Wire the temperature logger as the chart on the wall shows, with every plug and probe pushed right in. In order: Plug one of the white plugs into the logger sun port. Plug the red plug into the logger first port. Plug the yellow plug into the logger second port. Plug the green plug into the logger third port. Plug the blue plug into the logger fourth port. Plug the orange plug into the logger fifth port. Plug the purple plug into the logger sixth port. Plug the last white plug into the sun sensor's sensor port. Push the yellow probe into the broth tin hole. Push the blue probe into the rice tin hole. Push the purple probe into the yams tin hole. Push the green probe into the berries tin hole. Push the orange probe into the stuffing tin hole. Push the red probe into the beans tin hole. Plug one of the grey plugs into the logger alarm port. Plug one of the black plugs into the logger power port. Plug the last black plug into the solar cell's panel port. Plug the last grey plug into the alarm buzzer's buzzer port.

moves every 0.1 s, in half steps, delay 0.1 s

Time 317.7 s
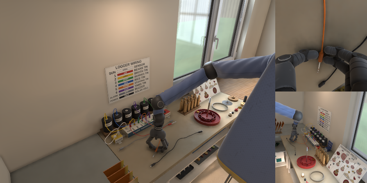C527 R528733475497600493594500467011t500482659i515516659m485516660e620604523

Rt500504500i500496501m500495500
Rt500504500i500496501m500495500
Rt500499500i500496501m500501500
Rt500501499i500499500m500498499
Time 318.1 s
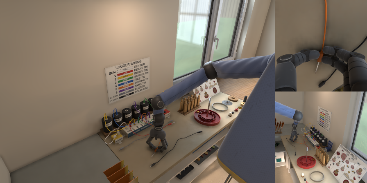C527 R528733475497600493594500467005t500485659i515513660m485512661e620604523

Rt500504498i500498499m500496498
hold
Rt500504498
R499498497
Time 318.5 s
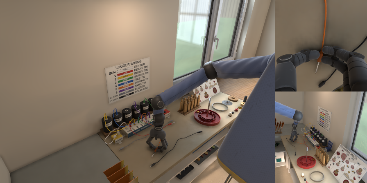C527 R528733475497600493594500467004t500485659i515512659m485511660e620604523

R499496497
hold
R499494497
R501486498
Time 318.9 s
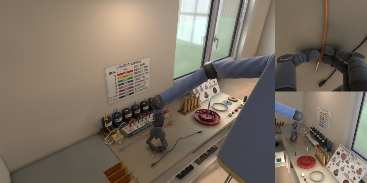C527 R528733475497600493594501467004t500485659i515512660m485511660e621604524

R502474501t500504498i500497499
R503456507
R503440511502502501500t500505498m500495498
R503422514508518507500t500505497i500496498
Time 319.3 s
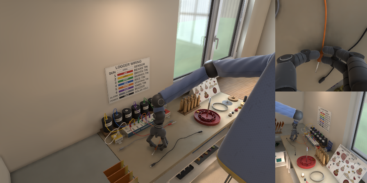C527 R529726477496600493594501467004t500485659i515512660m485511660e623599526

R505412515511538513500
R507404516513558517500t500507497i500495498m500494497e547464526
R508408514512572519500e539468521
R504414512506576520500t500508496m500493497e537488513
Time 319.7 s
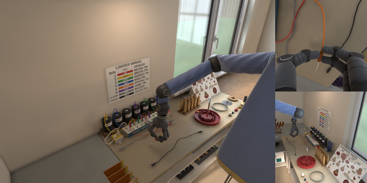C527 R530707481485599504577515438003t500486659i515512660m485511660e632591531

R503422514504576521500t500508495i500494497m500492496e531502507
R504428516501576522500
R503430525500578523500
R504432535501580526500t500510494i500493496m500491495
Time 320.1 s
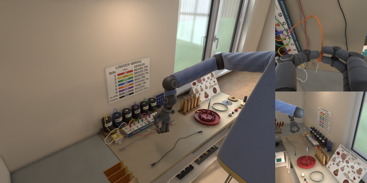C527 R531690485475595518528525407003t500486659i515511660m485511661e638590533

R506442552499582532500
R505452569495586539500e544482512
R507468581492588544500t500511494i500492496m500490495e551464519
R506478587490584548500e563488512
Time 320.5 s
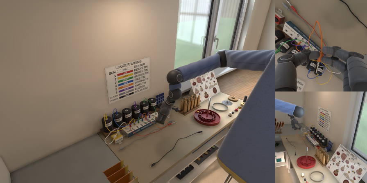C527 R531678499467588534461520410002t500486659i515511660m485511661e645584536

R506484587489582554500t500512492i500491495m500489494e585526507
R507486588486580559500e602546501
R508486591481574563500t500513492i500490495m500488494e622554492
R509488590480570565500e631558488
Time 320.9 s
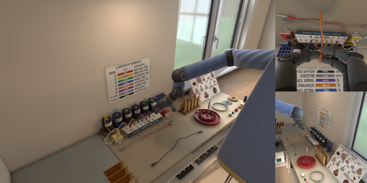C527 R532675519458577548415485449002t500486659i515511660m485511661e664591536

R508488584479562567500t500514491m500487493e631548481
R506486576478554564500i500489494e623540478
R506486571476548563500e611530478
R505488569476542563500t500515490m500486492e598520480
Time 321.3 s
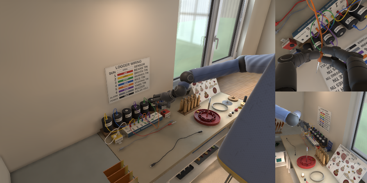C527 R534673538450565557419441497002t500486659i515510660m485511661e686600532

R507488570474540566500e586520477
R506486579467540574500t500516489i500488493m500485491e580530471
R507484586460540581500e572544466
R509484594455538587500e565552462
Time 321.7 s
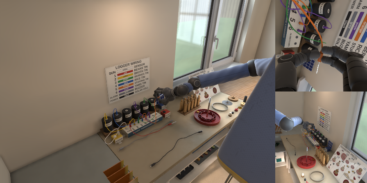C527 R535670554440552561462415536001t500486659i515510659m485511661e701607527

R509486594451534589500t500518488i500488493m500484491e554554460
R507486593447528592500e540554461
R503488593444522590500i500487492m500483490e527556463
R494488592444514585500e505556468
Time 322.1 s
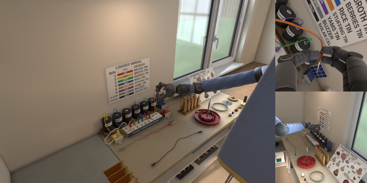C527 R535667575428534560528435570001t500487659i515510659m485511661e709618519

R481490586448508578500e482556475
R468494569457502568500e461558479
R457498549467496555500e449558481
R458500531482496534500e451540489
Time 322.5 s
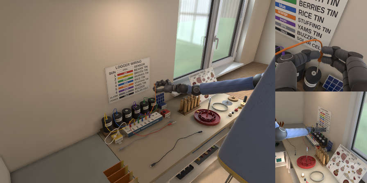C527 R530665592418514555554488583001t500486659i515510659m485511661e702629515

R468498518t500519487e461518500
R484496507
Rt500516490i500489494m500485492
Rt500514491i500490495m500487493
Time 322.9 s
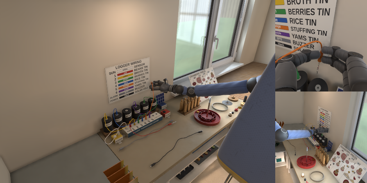C527 R524665597416508554554498584001t500487659i515510659m485511661e698631515

hold
hold
hold
R500502496505502499500
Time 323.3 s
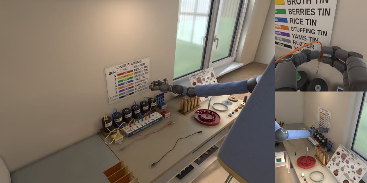C527 R524665596416508554554497584001t500486659i515510660m485511661e698631515

R506510494510502499500
R507518492512500500500
R510524492513500498500
R511536490
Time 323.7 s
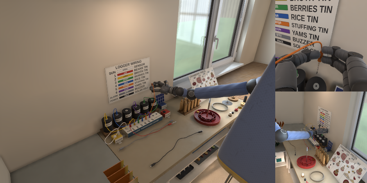C527 R526670596416505555554490584001t500486659i515510660m485511661e697633513

R512544488e496518488
R508542491502500501500e492516490
R505534496
R498524496
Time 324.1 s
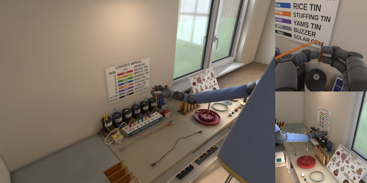C527 R528679594416504555554489583001t500486659i515510660m485511661e697637511

R494514499
R493506500
R495504501
R495504501
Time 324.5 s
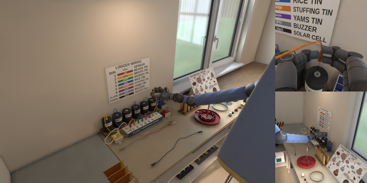C527 R526682595416504555554489583001t500486659i515510660m485511661e694639510

R495504501
R498508499
R500514496t500516490i500489493m500485492
R500520496
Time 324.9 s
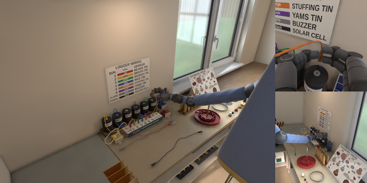C527 R526684595416504555554489583001t500487659i515510660m485511661e693640510

R500526496
R500532496e485512493
R500536496t500517489i500488493m500484491e483512494
R499536497t500518488i500486492m500483490
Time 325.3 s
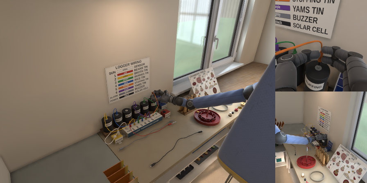C527 R526690595416503555554489583001t500487659i515510660m485511661e691642509

R500540496t500519487i500486491m500482490
R499528497
R500516496
R500508496
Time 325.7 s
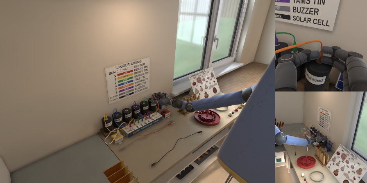C527 R526695595416504555554489583001t500487659i515510660m485511661e689645507

hold
hold
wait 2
R499502497t500517488i500488492m500484490
R498498496t500506494i500497496m500494495
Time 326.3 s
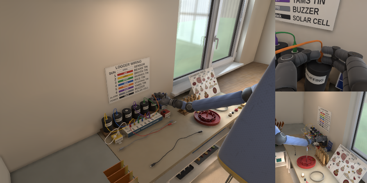C527 R526695595416504555554489583001t500487659i515510660m485511661e689645507

Rt500494500i500508499m500506498
R499498495t500490501i500512500m500510499
R509496489t500489502i500512501m500511500
R519492484t500493500i500507501
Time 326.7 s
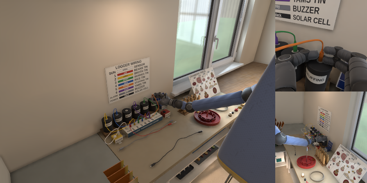C527 R527696594416504555554489583018t500479660i515520660m485519660e690645507

R536492479t500498499m500503500e533494496
R546494478e543492495
R555494482i500499500m500499500e548492494
R559494484e551490493
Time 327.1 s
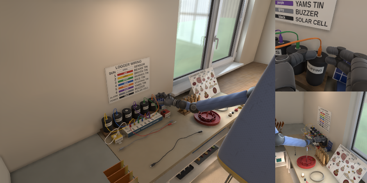C527 R536695590416504555554489583023t500476659i515522660m485522660e700643506

R559494487e551488493
R558494481502500501500e549488492
R555492475
R554492472500500500500
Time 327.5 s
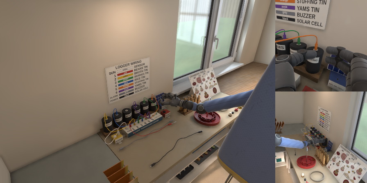C527 R549694587417504555554489583022t500476659i515521660m485522660e712640504

R552492468495500492500
R549490464491500483500
R546490462495498466500e564430518
R543490460500496453500e561414527
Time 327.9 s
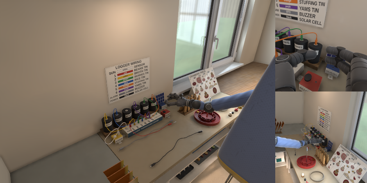C527 R561694580418517555553485584022t500477659i515521660m485522660e726630504

R541486459502492445500e552410529
R540490456501488440500e544412529
R540488456501484440500e531414530
R540490456498482441500e515420533
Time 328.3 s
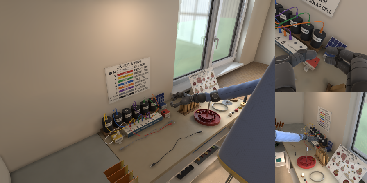C527 R570693571428548550536464586022t500477659i515521660m485522660e735613510

R538494455497480440500e498430534
R533498452496478441500e477442538
R523508453493476442500
R512522453491474441500
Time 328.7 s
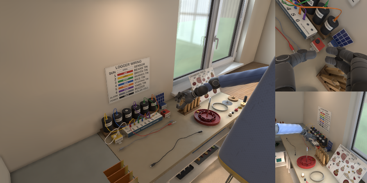C527 R579694561446575539505456590022t500477659i515521660m485522660e732601517

R495532457490472443500
R481538465486470445500
R470542473484470446500
R463544476484470446500e325494554
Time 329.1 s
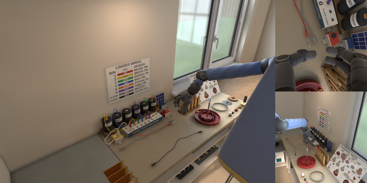C527 R577703553472593524470468590022t500477659i515521660m485522660e708600527

R460544478482468449500
R458542477481468454500e322484533
R460544474483468462500e336468525
R462540477487472471500e354460517
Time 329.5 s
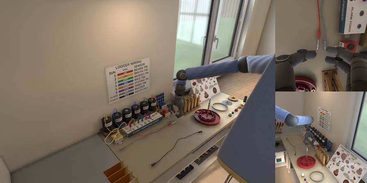C527 R570714548499600508442492581022t500477659i515521660m485522660e674596535

R471534482491482483500e394470509
R479524485497494493500e437478504
R490512489e471488501
R498500496
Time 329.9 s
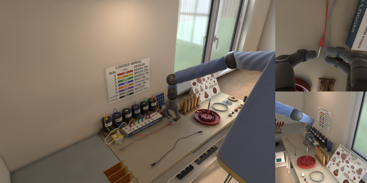C527 R566720546506600505436500577022t500477659i515521660m485522660e659591536

hold
hold
hold
hold
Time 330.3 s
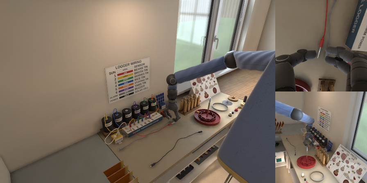C527 R565720546506600505436500577022t500477659i515521660m485522660e659591536

R493510489505506503500
R486524480510510506500
R486530477512512507500
R484530481512512507500
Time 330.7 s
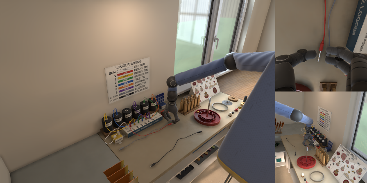C527 R563725543503599510441494580022t500477659i515521660m485522660e659594535

R488530486
R493532489503502502500
R499526495
R501518498
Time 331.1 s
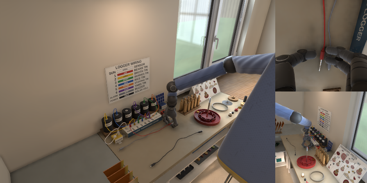C527 R561732541501599513443490582022t500477659i515521660m485522660e658599533

R501506498
R499500497
Rt500503500i500496500m500496500
Rt500504501i500495500m500495500
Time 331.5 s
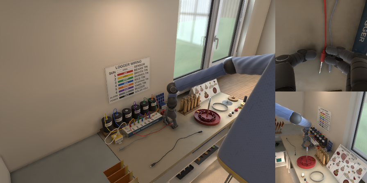C527 R561733541501599513443490582021t500477658i515521660m485521660e658600533

Rm500495500
Rt500503501i500495500m500495500
Rt500503500i500495500m500495500
R501498498i500495500m500495500
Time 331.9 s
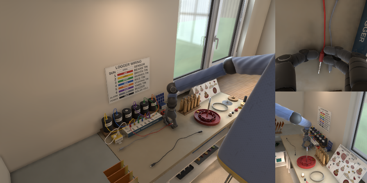C527 R561733541501599513443490582010t500482658i515514660m485515660e658600533

Rt500503500i500495500m500495500
Rt500503501i500495500m500501500
Rt500499501i500495500m500501500
R499498497t500501499i500499499m500498499
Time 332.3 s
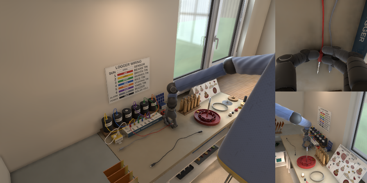C527 R561733541501599513443490582005t500484659i515510661m485514660e658600533

Rt500502498i500498498m500495498
hold
Rt500503499m500496499
hold
